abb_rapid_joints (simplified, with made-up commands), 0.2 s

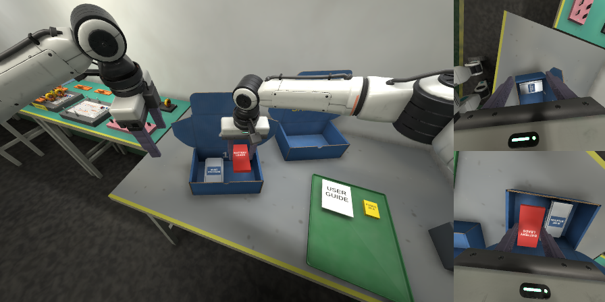R joints 93 16 -102 80 88 -76 64, 539 -51 120, 14 0 -99, -2 100 0, 58. L joints 85 41 -69 102 81 -103 -28, 498 190 243, 18 0 -98, 98 6 18, 90. Torso joints 393. Base. Head 0 47. Camera 149 -1 562, 68 0 -73, -1 -100 0
T_ROB_R: MoveAbsJ [93.1,15.8,-102.4,80.0,87.7,-75.5,63.5], v10, fine, tool0;
T_ROB_R: g_MoveTo 57.6;
T_ROB_L: MoveAbsJ [84.8,40.7,-68.6,102.5,80.8,-103.3,-28.1], v10, fine, tool0;
T_ROB_L: g_MoveTo 89.7;
Set_torso [393.3];
Set_base [0.0,0.0,0.0];
Set_head [-0.3,47.0];

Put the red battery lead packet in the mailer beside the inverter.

T_ROB_R: MoveAbsJ [90.4,15.0,-104.9,78.3,86.1,-71.9,63.2], v200, fine, tool0;
T_ROB_R: g_MoveTo 53.6;
T_ROB_L: MoveAbsJ [84.7,40.7,-68.6,102.5,80.7,-103.3,-28.1], v10, fine, tool0;
Set_torso [394.1];
Set_base [0.1,0.0,0.0];
